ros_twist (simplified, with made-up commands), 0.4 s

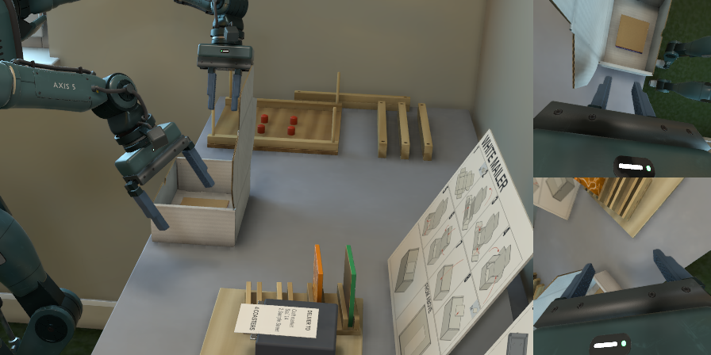R 518 -257 958, 52 4 -85, -52 -77 -36, 104. L 517 166 982, 0 -41 -91, -100 0 0, 36. Base. Camera 779 -1554 1575, -9 91 -40, 99 11 2

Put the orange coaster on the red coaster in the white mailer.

right_twist: {linear: {x: 0.150, y: -0.062, z: -0.011}, angular: {x: -0.38, y: -0.44, z: 0.43}}
right_gripper: {position: 0.104}
left_twist: {linear: {x: 0.000, y: 0.000, z: 0.000}, angular: {x: 0.00, y: 0.00, z: 0.00}}
left_gripper: {position: 0.036}
cmd_vel: {linear: {x: 0.000, y: 0.000}, angular: {z: 0.000}}
